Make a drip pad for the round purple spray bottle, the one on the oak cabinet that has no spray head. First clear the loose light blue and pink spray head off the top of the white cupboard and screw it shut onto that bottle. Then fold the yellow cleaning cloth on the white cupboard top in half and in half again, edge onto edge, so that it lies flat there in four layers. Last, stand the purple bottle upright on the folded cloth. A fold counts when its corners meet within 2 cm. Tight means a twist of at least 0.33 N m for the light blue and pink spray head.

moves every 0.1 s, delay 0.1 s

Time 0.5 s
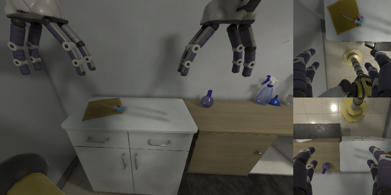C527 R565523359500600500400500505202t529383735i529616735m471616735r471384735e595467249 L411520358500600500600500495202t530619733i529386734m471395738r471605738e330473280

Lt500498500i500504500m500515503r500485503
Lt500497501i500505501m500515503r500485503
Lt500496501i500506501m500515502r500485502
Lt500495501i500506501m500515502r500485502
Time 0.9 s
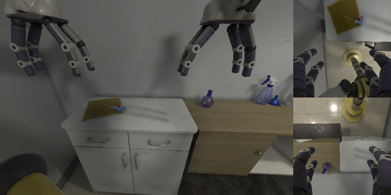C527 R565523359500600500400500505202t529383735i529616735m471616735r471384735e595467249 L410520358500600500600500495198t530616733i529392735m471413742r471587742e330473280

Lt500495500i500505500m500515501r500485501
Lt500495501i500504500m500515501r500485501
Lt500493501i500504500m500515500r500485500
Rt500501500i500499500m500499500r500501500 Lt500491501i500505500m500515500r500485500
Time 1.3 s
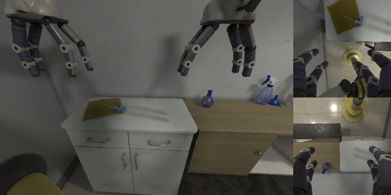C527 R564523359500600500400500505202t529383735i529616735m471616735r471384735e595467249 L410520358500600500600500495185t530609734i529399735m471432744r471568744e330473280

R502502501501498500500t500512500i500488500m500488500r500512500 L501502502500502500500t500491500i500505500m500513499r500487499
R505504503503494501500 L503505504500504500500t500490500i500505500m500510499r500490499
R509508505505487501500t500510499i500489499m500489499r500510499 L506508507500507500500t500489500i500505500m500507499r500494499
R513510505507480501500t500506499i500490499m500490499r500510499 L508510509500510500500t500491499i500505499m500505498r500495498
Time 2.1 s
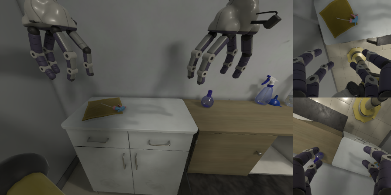C527 R572529364497599514409503459165t529402735i529593735m471593735r471407735e612468243 L415526364499600500596501473153t530589734i529410734m471455741r471545741e331476289

R525521512517458494500t500508500i500488500m500488500r500512500 L515523521499520500500m500505498r500495498
R527524513518459492500t500508500i500488500m500488500r500512500 L516524522500520500500m500504498r500496498
R527524513519460490500t500509500i500489500m500489500r500511500 L516524522500521500500m500504498r500496498
R526522512520461488500t500510500i500495500m500495500r500505500e554529478 L517524522500521500500m500504498r500496498
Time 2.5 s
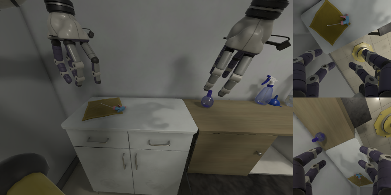C527 R582539370492594533454526415139t529413734i529577734m471577734r471422734e635476235 L421536373498600499583501444152t530590734i529412734m471460738r471539738e333479301

R528523513521462486500t500510500i500497500m500497500r500504500e550531478 L517524522500520500500m500504498r500496498
R528524513521463484500t500510500i500498500m500498500r500502500e548535479 L517525523500520500500m500504498r500497498
R527525513521464481500t500501500i500493500m500493500r500507500e546538481 L517525523500520500500
R527525513522465479500t500508500i500482499m500482499r500518499e543540481 L517524523500521499500m500501499r500499499
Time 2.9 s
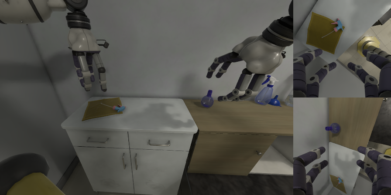C527 R593548377486583553515555418120t529426734i529571734m471571734r471429734e657489226 L428546382497600498561500421152t530590734i529412734m471465735r471535735e338482314

R527525514523467477500t500504500i500495500m500495500r500505500e539540481 L517524523501521499500
R527525514523469476500t500503500i500506500m500506500r500494500e536541481 L517525523501520500500
R527525513523470474500e532539481 L517524523500520500500
R528525513524472473500t500499500e528539483 L517524523500520500500
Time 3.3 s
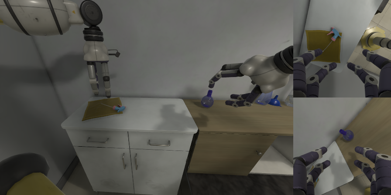C527 R604558384482569570571559461107t529431734i529564734m471564734r471436734e673506219 L436557392496600498532499405152t530590734i529412734m471466735r471534734e345485325

R527527514525475472500e525538483 L516525522500519499500
R527529516524479473500 L516526520500517499500
R523532517522484476500 L514526519501515499500
R520534519519488481500 L513526518501513499500
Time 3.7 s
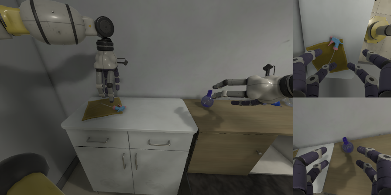C527 R615568391477551583596526510114t529430734i529570734m471570734r471431734e683521213 L443568402495600497503497400152t530590734i529412734m471466734r471534734e352489335

R513536519514493488500 L509525513501509500500
R509536518510497494500 L505524508501504500500
R505530516506499498500 L503520504
R503526514503500500500 L502517502501500499500
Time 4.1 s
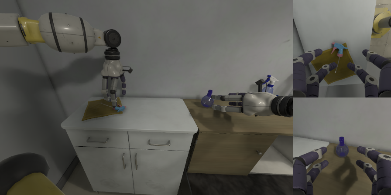C527 R621582399475537589596501527114t529430734i529570734m471570734r471430734e687535216 L447579407494600497488497401152t530590734i529412734m471466735r471534734e357492341

R500521512502501501500e502528511 L501514501
R500518509e502522507 L499512500
R500510505 L500507500
L500503500
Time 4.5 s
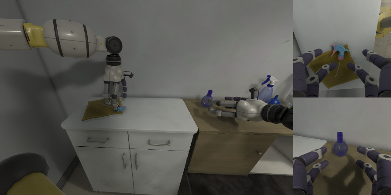C527 R622591404475534590596500527114t529430734i529570734m471570734r471430734e688546220 L448586408494600498488497401152t530590734i529412734m471466735r471534734e356494343

hold
R500500500
hold
R498502503 L501502501
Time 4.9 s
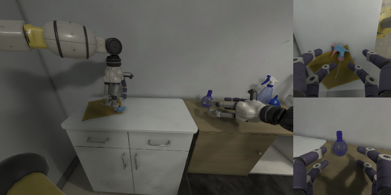C527 R622593405475534591596500526114t529430734i529570734m471570734r471430734e688548221 L448587408495600498488498401152t530590734i529412734m471466735r471534734e356494343

R495503507 L502506502
R492505513 L502510503
R491507518 L502513504
R491506521 L503513503500500499500
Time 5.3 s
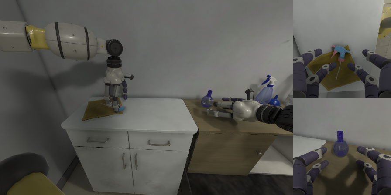C527 R619594408475534591596500527114t529430734i529570734m471570734r471430734e687549224 L449589409494600498488497401152t530590734i529412734m471466735r471534734e357495344

R491504523 L503514503
R493502523 L501514502
R494502522 L501513501
R495502519 L501511501
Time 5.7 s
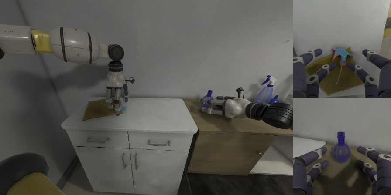C527 R616596418475534590596500527114t529430734i529570734m471570734r471430734e682550234 L450596410495600498488497401152t530590734i529412734m471466735r471534734e358496346

R496501515e492499513 L500509500
R498500509 L500506500
R499500503
hold
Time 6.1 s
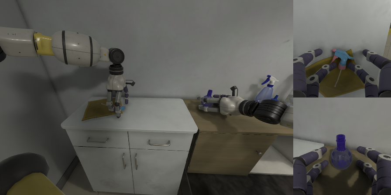C527 R614596424475534590596500527114t529430734i529570734m471570734r471430734e679548240 L450600410495600498488497401152t530590734i529412734m471466734r471534734e358498346

L500500500
hold
hold
Rt500505500i500495500m500495500r500505500
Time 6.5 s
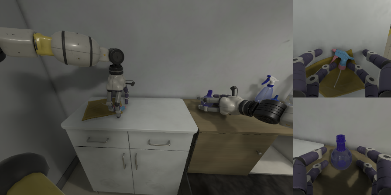C527 R614596424475534591596500526114t529430734i529570734m471570734r471430734e679549240 L450600410495600498488498401152t530590734i529412734m471467734r471534734e358498346

hold
Rt500505500i500495500m500495500r500505500
Rt500505500i500495500m500495500r500505500
Rt500505500i500495500m500495500r500505500
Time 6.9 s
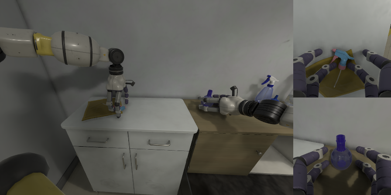C527 R614596424475534591596500526105t529435734i529565734m471565734r471435734e679549240 L450599410495600498488498401152t530590734i529412734m471467734r471534734e358498346

Rt500505500i500495500m500495500r500505500
Rt500505500i500495500m500495500r500505500
Rt500505500i500495500m500495500r500505500
Rt500505500i500495500m500495500r500505500
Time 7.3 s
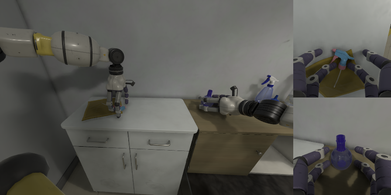C527 R614596424475534591596500526093t529441734i529559734m471560734r471441734e679549240 L450599410495600498488498401152t530590734i529412734m471467734r471534734e358498346

Rt500505500i500495500m500495500r500505500
Rt500505500i500495500m500495500r500505500
Rt500505500i500495500m500495500r500505500
Rt500505500i500495500m500495500r500505500
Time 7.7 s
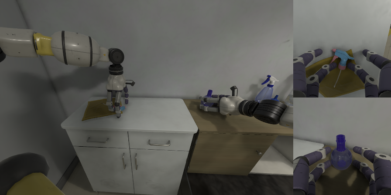C527 R614596424475534591596500526080t529448735i529554734m471554734r471446734e679549240 L450599410495600498488498401152t530590734i529412734m471467734r471534734e358498346

Rt500505500i500495500m500495500r500505500
Rt500505500i500495500m500495500r500505500
Rt500505500i500495500m500495500r500505500
Rt500505500i500495500m500501500r500499500
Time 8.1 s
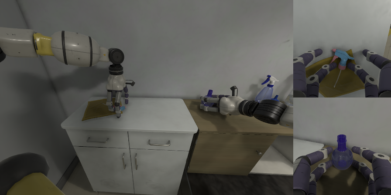C527 R614596424475534591596500526068t529454735i529548734m471548734r471452734e679549240 L450599410495600498488498401152t530590734i529412734m471467734r471534734e358498346

Rt500505500i500495500m500501500r500499500
Rt500501500i500495500
Rt500501500i500499500m500498500r500502500
Rt500507498i500491498m500490498r500510498
Rt500513497i500484496m500482496r500518496
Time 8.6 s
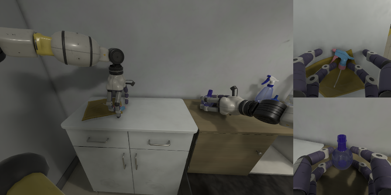C527 R614596424475534591596500526060t529458735i529543735m471549735r471452735e679549240 L450599410495600498488498401152t530590734i529412734m471467734r471534734e358498346

Rt500515496i500480495m500479495r500521495
Ri500481495
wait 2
Lm500506501r500494501
Lm500513496r500487496
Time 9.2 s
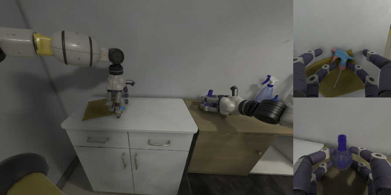C527 R614596424475534591596500526052t529462734i529539734m471545734r471456734e679549240 L450599410495600498488498401152t530590734i529412734m471467734r471533734e358498346

Lm500513496r500487496
Lm500513495r500487495
Lm500513495r500487495
hold
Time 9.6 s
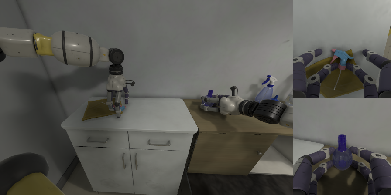C527 R614596424475534591596500526052t529462734i529539734m471545734r471456734e679549240 L450599410495600498488498401152t530590734i529412734m471474733r471526733e358498346

hold
Lr500488496
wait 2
R500493501 L500493500
R500485501 L500485500
